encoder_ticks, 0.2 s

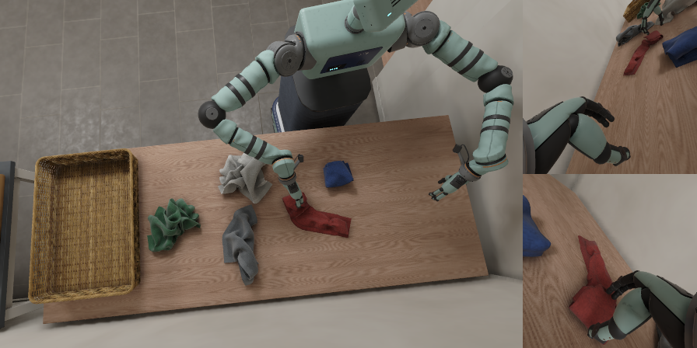R joints 57 81 -65 119 52 -52 77, 513 -272 55, 11 2 -99, 97 20 11, 54, tips 12 6 105, 18 73 105, 3 73 105. L joints 72 63 -52 83 114 -70 0, 609 226 150, 0 0 -100, -64 77 0, 46, tips 13 -10 105, 18 -69 106, 3 -69 106. Torso joints 212. Base. Camera 620 -420 1186, -19 3 -98, 22 98 -1
2692,2970,1310,3405,2640,1451,2926,54,12,6,105,18,73,105,3,73,105,2870,2764,1451,2992,3347,1250,2052,46,13,-10,105,18,-69,106,3,-69,106,212,0,0,2048

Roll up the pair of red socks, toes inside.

2689,2949,1308,3379,2631,1453,2924,54,13,6,105,18,73,105,3,73,105,2870,2764,1451,2992,3347,1250,2052,46,13,-10,104,18,-69,106,3,-69,105,212,0,0,2048
